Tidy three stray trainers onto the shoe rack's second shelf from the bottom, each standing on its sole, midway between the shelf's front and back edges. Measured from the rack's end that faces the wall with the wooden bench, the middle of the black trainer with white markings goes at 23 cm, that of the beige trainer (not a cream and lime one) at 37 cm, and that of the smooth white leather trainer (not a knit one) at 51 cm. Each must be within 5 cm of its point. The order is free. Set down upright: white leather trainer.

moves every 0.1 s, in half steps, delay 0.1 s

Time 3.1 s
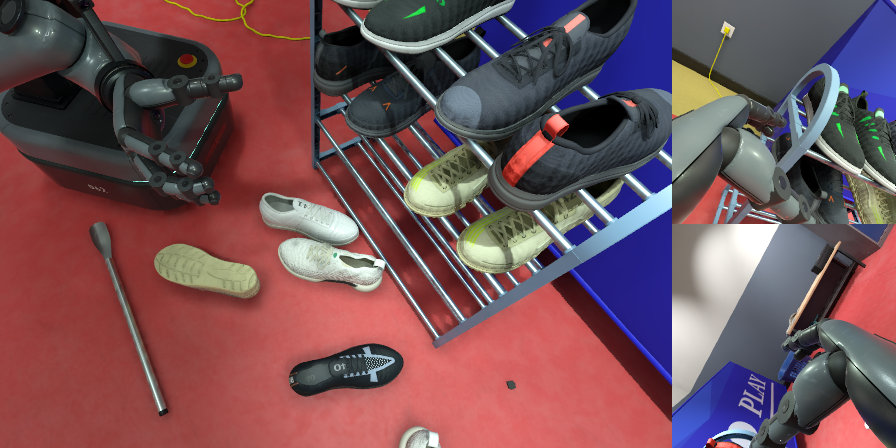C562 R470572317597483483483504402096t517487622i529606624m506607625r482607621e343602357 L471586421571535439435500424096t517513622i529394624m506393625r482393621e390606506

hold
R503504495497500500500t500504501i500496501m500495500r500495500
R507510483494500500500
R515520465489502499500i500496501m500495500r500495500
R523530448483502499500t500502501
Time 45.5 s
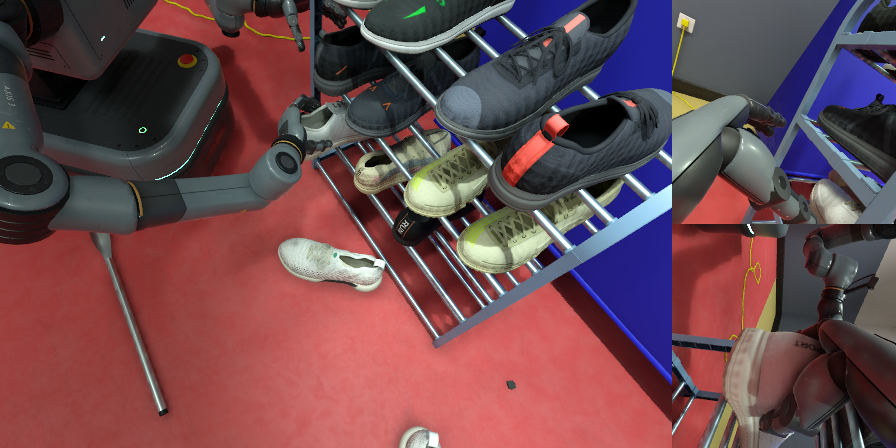C562 R497661396567553552449481584063t516508624i527587625m506588624r484586621e408598311 L497639448564538433423523440096t517513622i529394623m506393625r482393621e399641539

R559510533i500485499r499497500e553514536
R545514524i500485499r499498500
R529516515i500485499r499498500
R518516511i500485500r499498500
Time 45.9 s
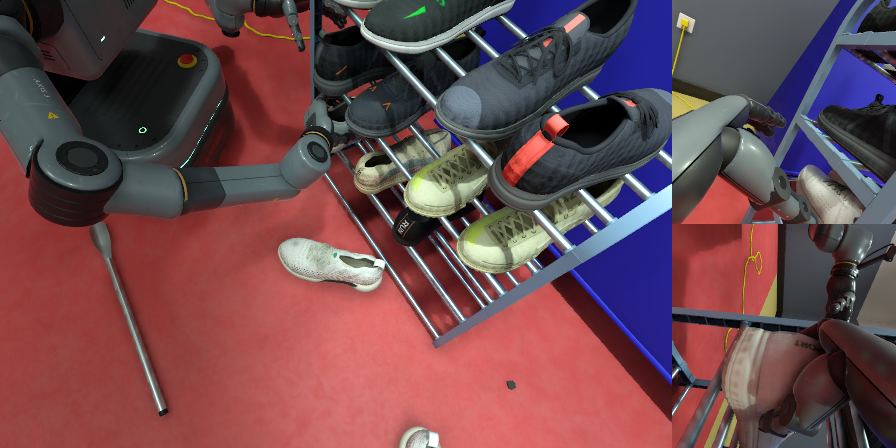C562 R508664403567553552450481584063t517508624i527587625m506588624r484586621e421602319 L497639448564538433423523440096t517513622i529394623m506393625r482393621e399641539

R510510505i500485500r499498500
R504506502t502537493i500485500r499498500
R503502500i500485500r499498500
Ri500485500r499498500
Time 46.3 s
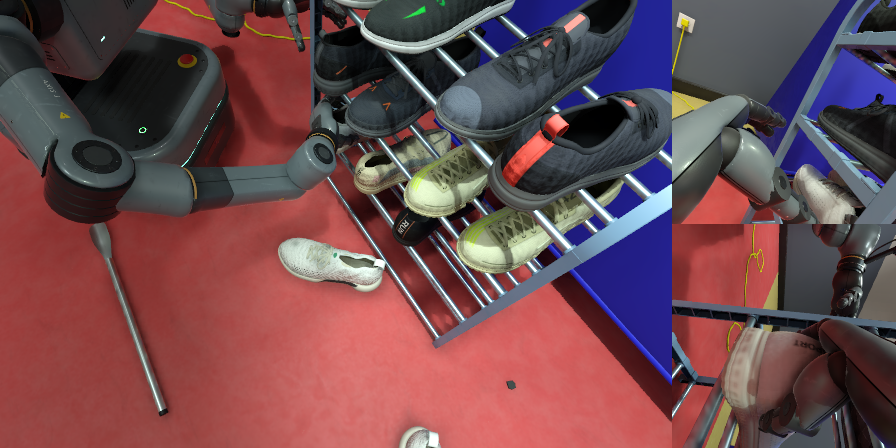C562 R510666404567553551450481585063t517508624i527587625m506588624r484586621e423604322 L497639448564538433423523440096t517513622i529394623m506393625r482393621e399641539

Ri500485500r499497500
Ri500485499r499497500
R500500500500500500500t501528496i500489500m500490499r499498500
Rt500510500i500496500m500496500r500499500
Rt500499500i500501500m500501500r500501500
Rt500499500i500502500r500502500
Rt500499500i500502500m500502500r500503500
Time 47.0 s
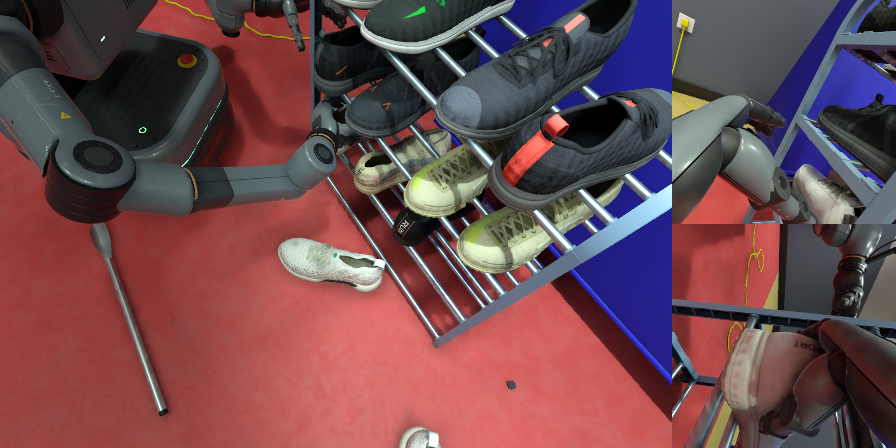C562 R510666404567553551450482585066t516506624i527588625m506589625r484586621e423605322 L497639448564538433423523440096t517513622i529394623m506393625r482393621e399641539

Rt500499500i500502500m500502500r500503500
Rt501494500i501506500m500506500r499507500
Rt501490499i501510500m500507500r499508500
Rt501493499i501511499m500505500
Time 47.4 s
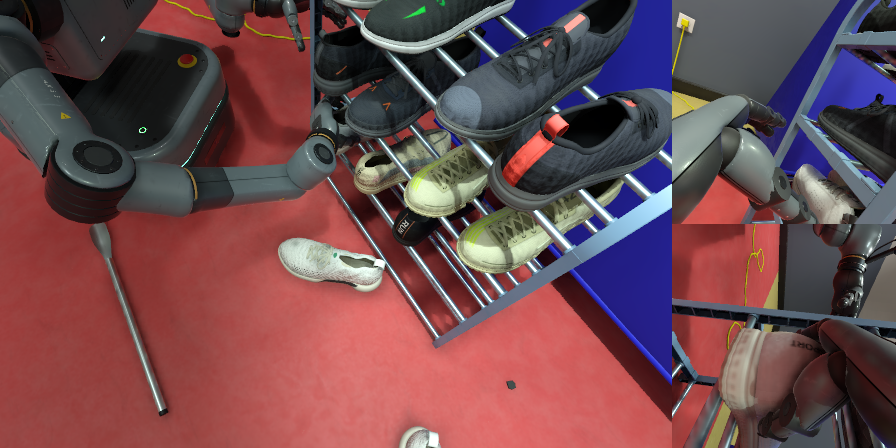C562 R511666404567553551450481585072t516503624i528592625m506592625r484590621e423605322 L497639448564538433423523440096t517513622i529394623m506393625r482393621e399641539

Ri501508499
R499500499i500505499
R493498495i500502499r500501500
R485496492
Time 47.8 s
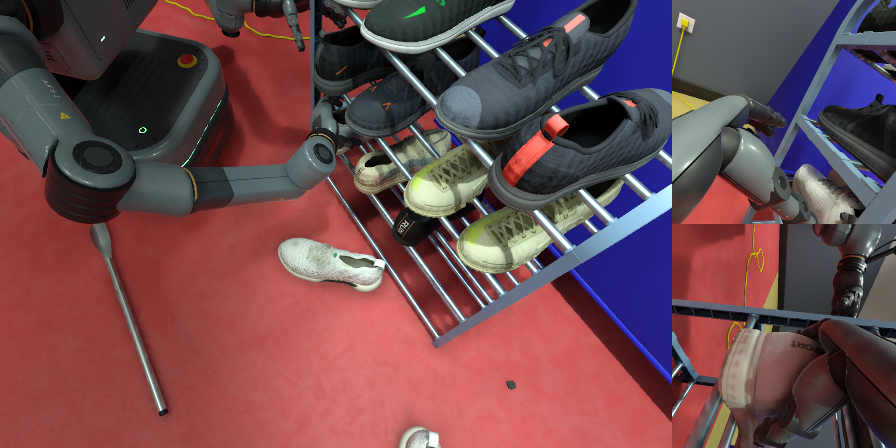C562 R510666404567553551450481585088t517496623i529604624m506597625r483596621e423605322 L497639448564538433423523440096t517513622i529394623m506393625r482393621e399641539

R473496484i500497500
R459494475i499495501
R445492465i499494501
R435492459
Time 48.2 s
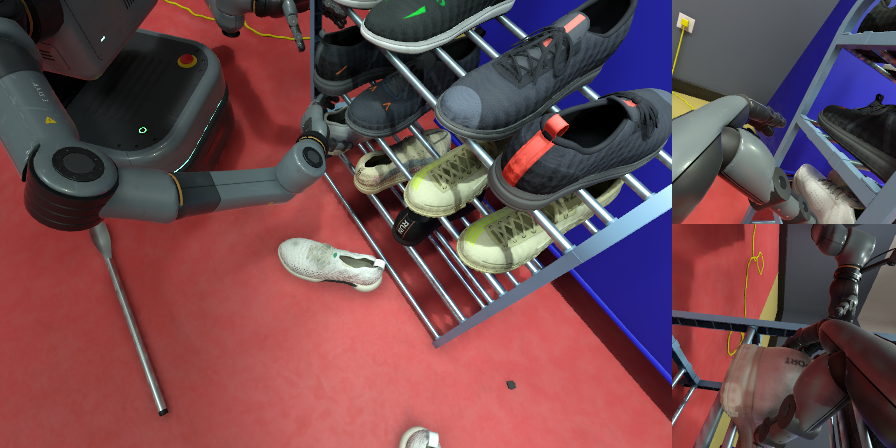C562 R504665401568553551450481585086t517496623i529601624m506597625r483597621e418603317 L497639448564538433423523440096t517513622i529394623m506393625r482393621e399641539

R428492457
R423494456i500499500
R430494457
R443496465
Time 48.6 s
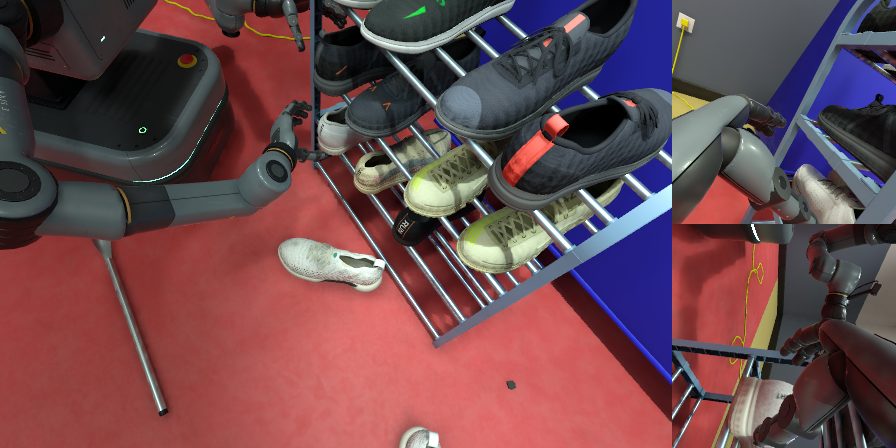C562 R489663391568553551450482585084t517496623i528597625m506597625r483597621e403598309 L497639448564537433423523440096t517513622i529394623m506393625r482393621e399641539

R460498476
R474498486
R488498492
hold
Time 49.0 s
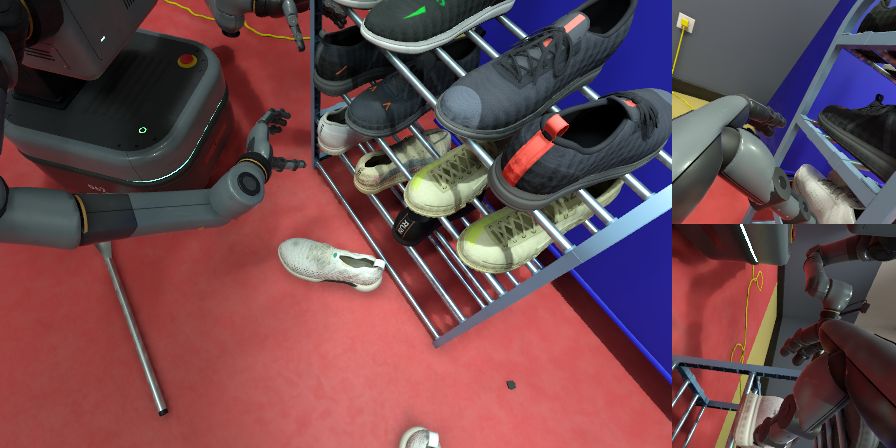C562 R479662385568553551450481585084t517496623i528597625m506597625r483597621e394595306 L497639448564537433423523440096t517513622i529394623m506393625r482393621e399641539

hold
hold
hold
R499500499
R499502499
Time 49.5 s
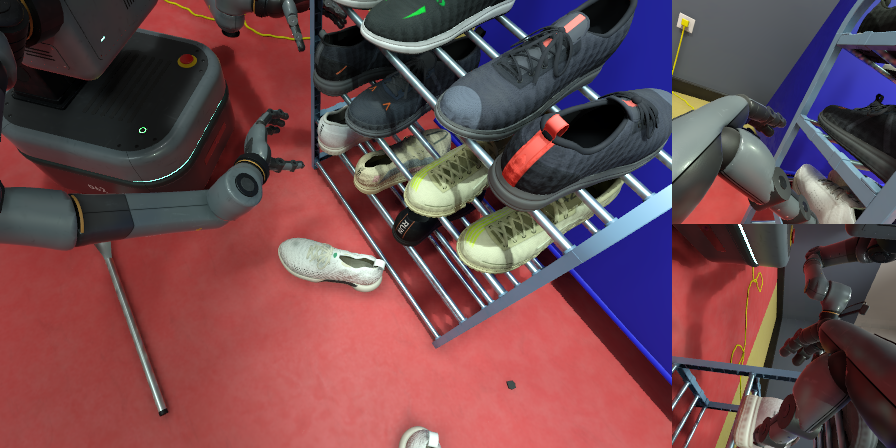C562 R479662385567553551450481585084t517496623i528597625m506597625r483597621e393595306 L497639448564538433423523440096t517513622i529394623m506393625r482393621e399641539

hold
hold
hold
hold
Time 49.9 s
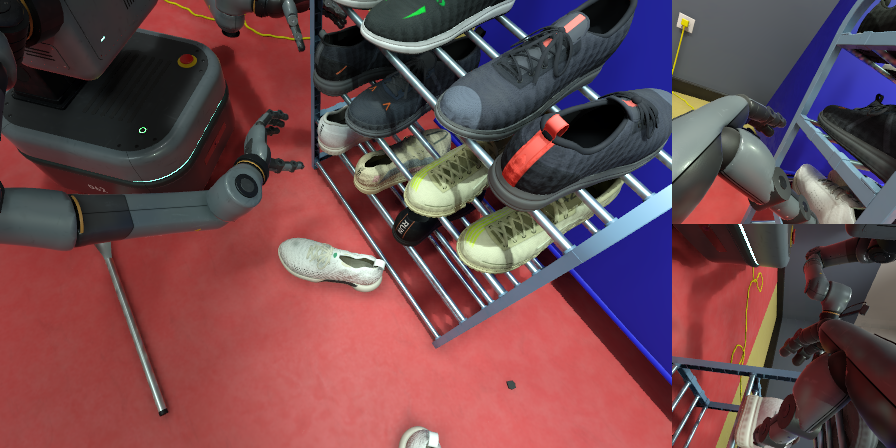C562 R478663385567553551450481585084t517496623i528597625m506597625r483597621e393595306 L497639448564538433423523440096t517513622i529394623m506393625r482393621e399641539

hold
hold
hold
hold
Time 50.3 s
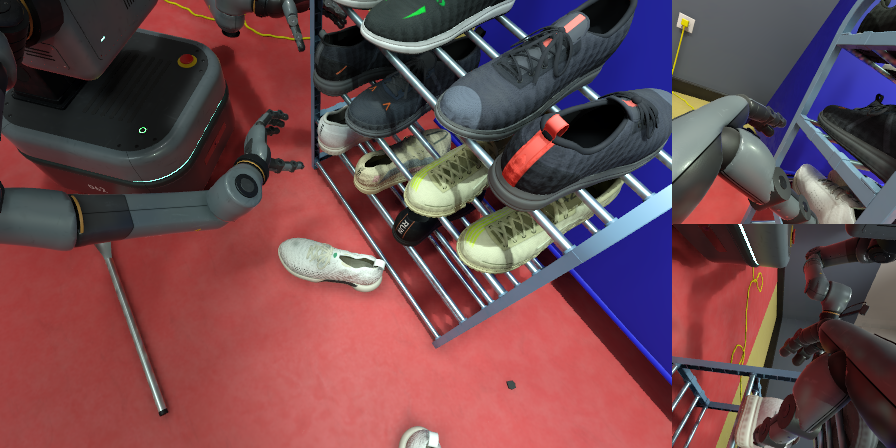C562 R478663385567553551450481585084t517496623i528597625m506597625r483597621e393595306 L497639448564538433423523440096t517513622i529394623m506393625r482393621e399641539

hold
hold
hold
hold
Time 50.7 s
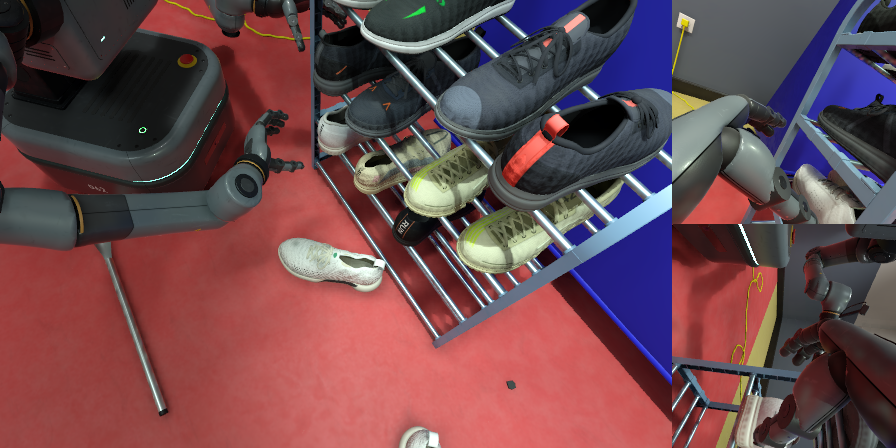C562 R478663385567553551450481585084t517496623i528597625m506597625r483597621e393595306 L497639448564538433423523440096t517513622i529394623m506393625r482393621e399641539

done
